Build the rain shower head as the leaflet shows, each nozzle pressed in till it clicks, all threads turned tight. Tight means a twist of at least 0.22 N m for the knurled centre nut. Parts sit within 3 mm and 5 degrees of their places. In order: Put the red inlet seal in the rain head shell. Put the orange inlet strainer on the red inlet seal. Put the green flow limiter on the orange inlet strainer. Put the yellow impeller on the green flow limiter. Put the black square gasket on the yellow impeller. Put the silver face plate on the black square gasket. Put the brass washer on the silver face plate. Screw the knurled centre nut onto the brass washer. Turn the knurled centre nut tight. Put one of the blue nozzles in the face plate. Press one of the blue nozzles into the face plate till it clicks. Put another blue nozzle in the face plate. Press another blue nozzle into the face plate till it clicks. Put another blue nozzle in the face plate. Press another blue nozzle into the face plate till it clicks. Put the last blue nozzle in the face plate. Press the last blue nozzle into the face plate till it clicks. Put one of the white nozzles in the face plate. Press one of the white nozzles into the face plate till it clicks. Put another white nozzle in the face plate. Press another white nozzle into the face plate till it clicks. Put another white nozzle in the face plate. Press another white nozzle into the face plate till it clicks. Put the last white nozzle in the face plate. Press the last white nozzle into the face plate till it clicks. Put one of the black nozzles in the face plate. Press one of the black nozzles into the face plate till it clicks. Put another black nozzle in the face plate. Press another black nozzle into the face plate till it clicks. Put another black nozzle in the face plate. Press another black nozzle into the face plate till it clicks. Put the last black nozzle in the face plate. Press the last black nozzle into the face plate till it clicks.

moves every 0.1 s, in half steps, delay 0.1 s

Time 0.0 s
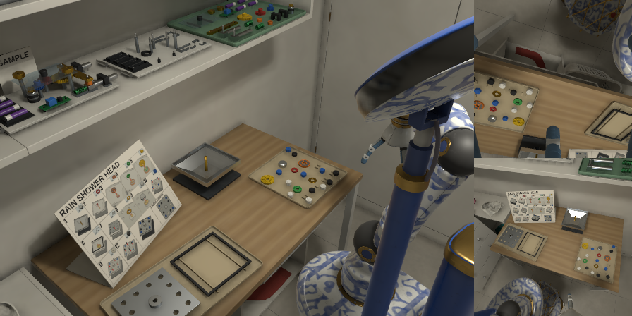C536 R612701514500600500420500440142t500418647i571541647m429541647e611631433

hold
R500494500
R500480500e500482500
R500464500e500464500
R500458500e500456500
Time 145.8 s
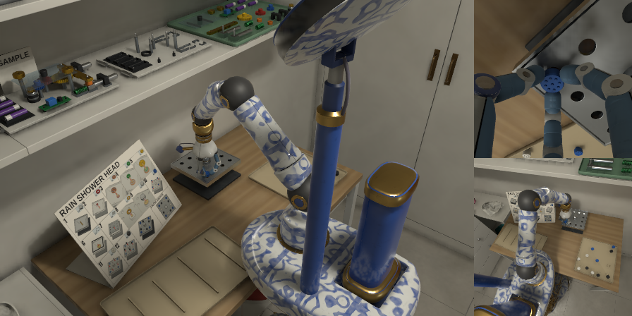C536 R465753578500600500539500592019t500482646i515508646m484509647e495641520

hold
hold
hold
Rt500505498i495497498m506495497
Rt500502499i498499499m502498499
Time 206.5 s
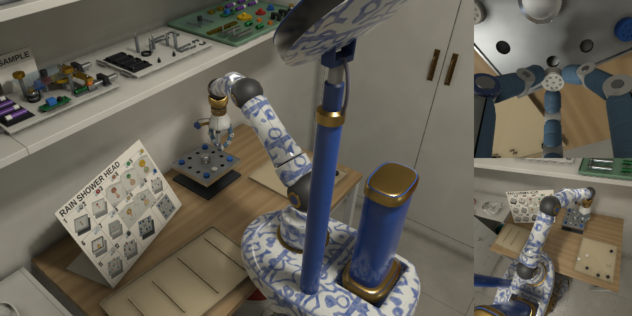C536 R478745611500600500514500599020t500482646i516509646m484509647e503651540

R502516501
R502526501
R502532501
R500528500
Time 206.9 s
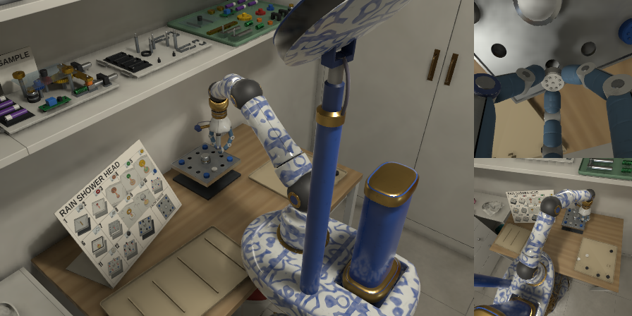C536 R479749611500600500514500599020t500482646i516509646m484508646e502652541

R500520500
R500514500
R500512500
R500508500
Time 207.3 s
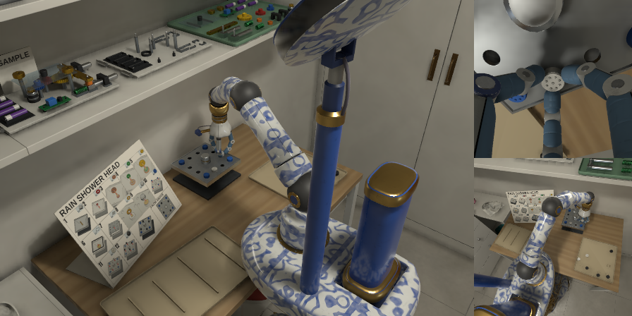C536 R479753612500600500514500599020t500482646i515509646m484508646e502654542

Rt500505498m508498497
Rt500504498i495498498m507498497
Ri494498498
Rt500503499i495498498m506498498
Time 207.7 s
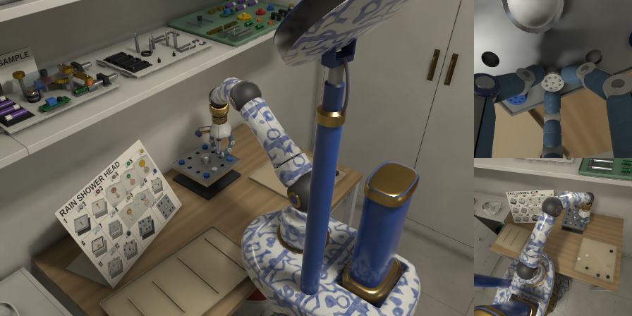C536 R479754611500600500514500599020t500482646i515509646m484508646e502655542

R500502500t500501499i498499499m502499499
R500504500t500499500i501500500m499500500
Rt500499500i501501500m499501500
R500502500500498500500t500498500i502501500m498501500
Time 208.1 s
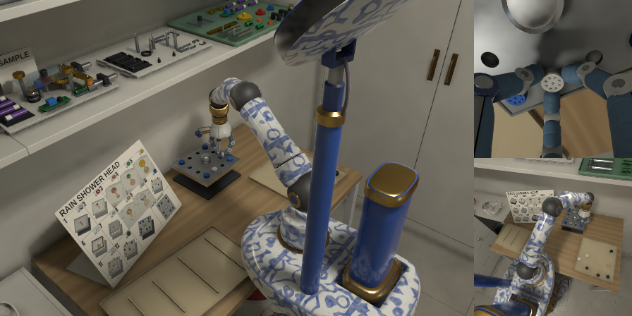C536 R479754611500600500514500599022t500481646i516509646m483508646e502655542

R500500500t500497500i502502500m498502500
R500496500500500500500t500496500i503502500m497502500
R500488500m497502500
R500482500i502501500
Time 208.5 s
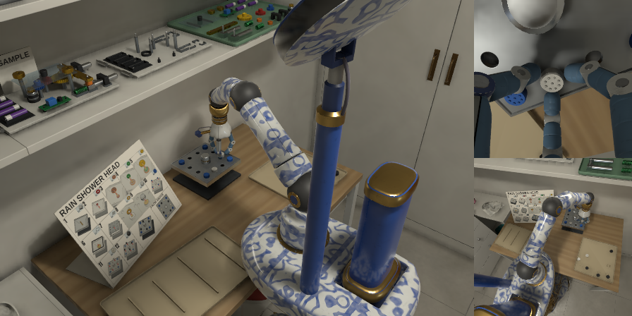C536 R479754612500600500513500599028t500477646i519511646m481510646e502655542

R500478500m499501500
R500478500t500502500i498499500m503500500
R500486500t500504500i496498500m504499500
Rt500504500m504498500
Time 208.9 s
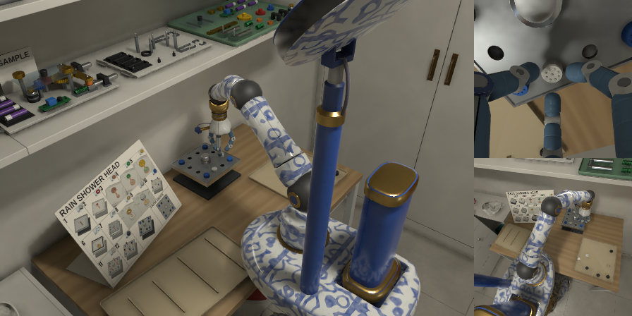C536 R479750612500600500513500599029t500477646i519511646m481511646e502653541

Rt500504500i496498500m504498500
Rt500504500i496498500m504498500
Rt500504500i496498500m504498500
R498500499t500504500i496497500m504497500
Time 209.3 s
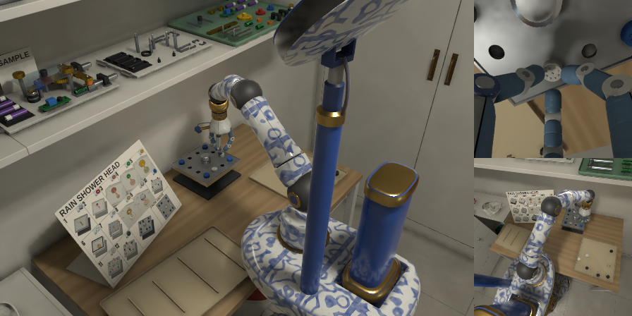C536 R479749611500600500513500599018t500483646i514509646m485509646e502653541

Rt500504500i496497500m504497500
R500500500t500504500i496497500m504497500
Rt500504500i496498500m504498500
Rt500504500i496498500m505498500
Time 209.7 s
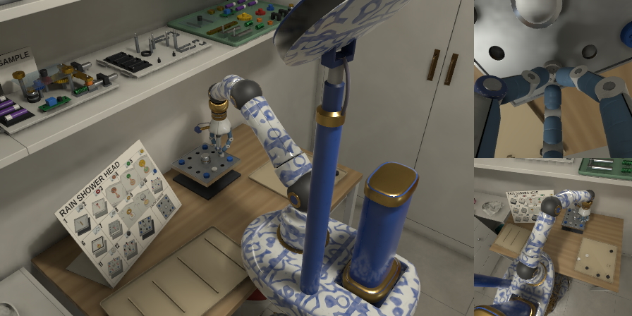C536 R479750611500600500513500599007t500488646i510506647m490506647e502653541

R500500500t500504500i495498500m505498500
Rt500504500i495497500m505497500
R500502500t500505500
R500504500t500502499i497498498m503498498
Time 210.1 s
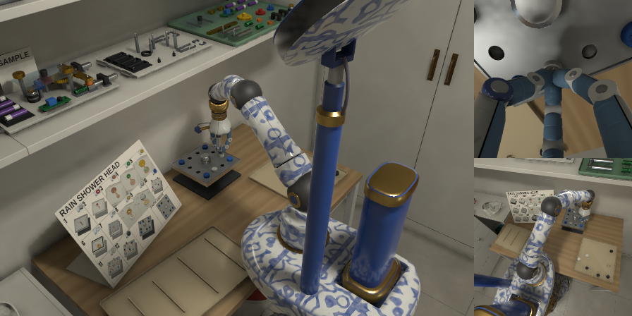C536 R479750611500600500513500599000t500491647i507504648m493504648e502653541

R500508500t500505498i493496496m507496496
R500514500i492496496m508496496
R501520498t500505498
R501526498
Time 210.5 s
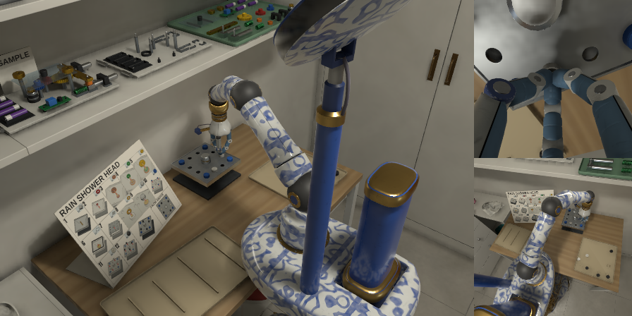C536 R478751612500600500513500599000t500492647i506503647m494503647e502654542

R500530500
R500528500
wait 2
R500512500
R500496500i494497497m506497497
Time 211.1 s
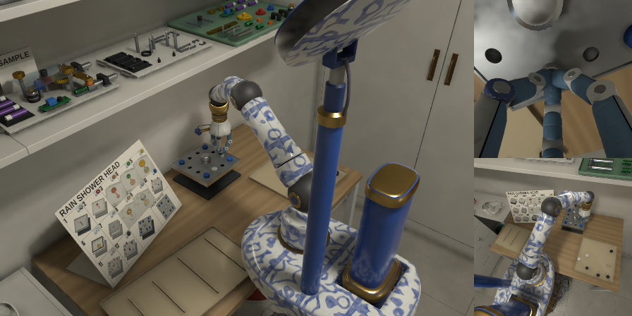C536 R479752611500600501513499599000t500492647i506503647m494503647e502654542

R505484496t500499499i499500498m501500498
R515474491500498500500t500489499i509506499m491506499e502480484
R536470477501492498500t500482499i516510499m484510499
R558472464502488497500t500484500i515509500m485509500
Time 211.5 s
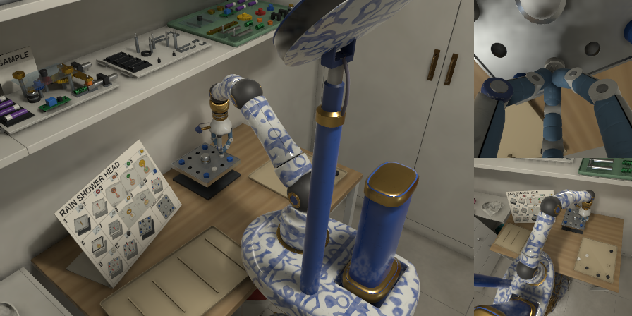C536 R480749611500600500513500599003t500489647i508504647m492504646e502652540

R577476453502484497500
R587484446502482494500
R589498445502482494500i502501500m498501500
R589510445502484494500
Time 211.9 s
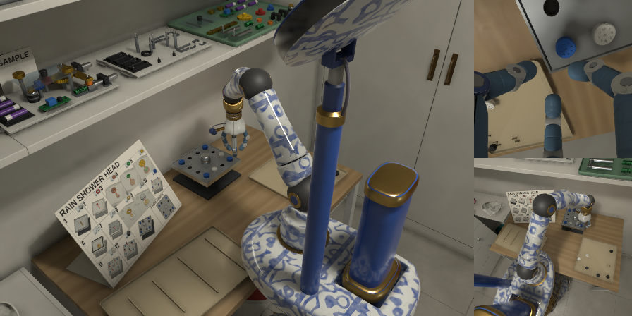C536 R496744601502600503501497600036t500473647i522513647m478513646e510639532

R590520446502486494500
R587528446502486494500
R586534448501486496500
R584536447501484496500
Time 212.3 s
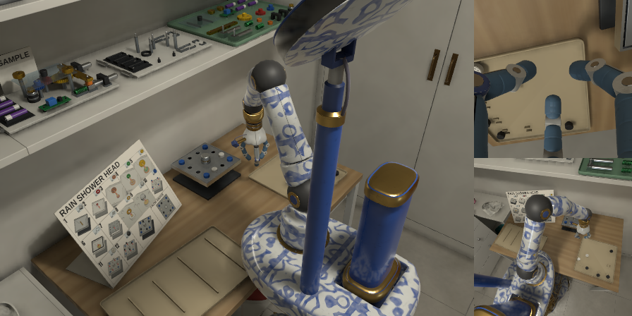C536 R515748589505600506489495599037t500473647i523513646m477513646e518631525

R586536448502484494500
R583536448504486495500
R578534452504486495500
R567530459501488496500
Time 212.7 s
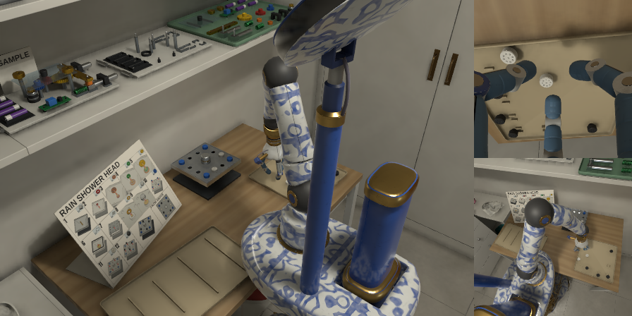C536 R534756577507599508478493597037t500473647i523513646m477513646e526628524

R549522470501492496500
R530514480500494497500
R513504493
hold
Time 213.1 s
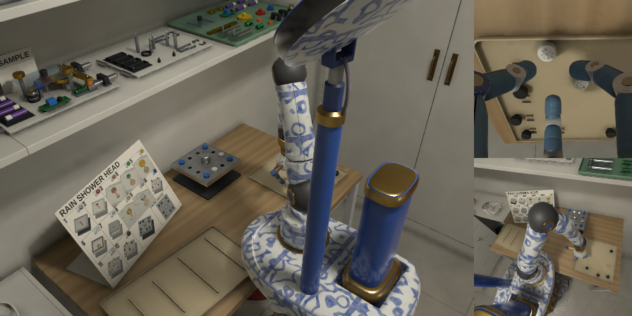C536 R545761570509599510471493595037t500473647i523513646m477513646e532627526

R500500500
hold
R500502500
R502512501
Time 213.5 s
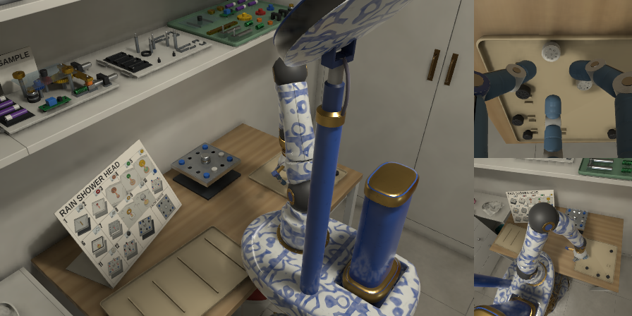C536 R545761570509599510470493595037t500473647i523513646m477513646e532627526

R506522502
R508536503501500498500
R505546504
R503540502
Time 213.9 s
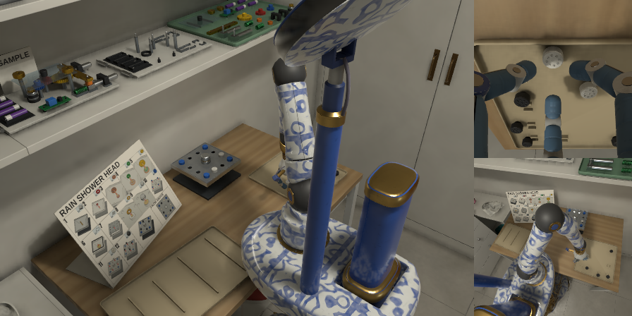C536 R547768571510599510470493595037t500473647i523513646m477513646e532630531

R502528501t500503500i498499500m502499500
R500514500t500508500i493496500m507496500
R500506500i494497500m505497500
R500502500t500503498i495497498m505497498
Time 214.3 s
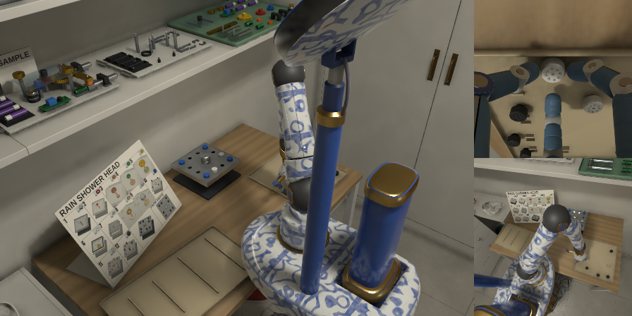C536 R547773571510599510470493595028t500478647i520511647m481511647e532635537

Rt500502499i496497498m504498498
R500502500t500504499i495496498m504498499
Ri497497499
hold
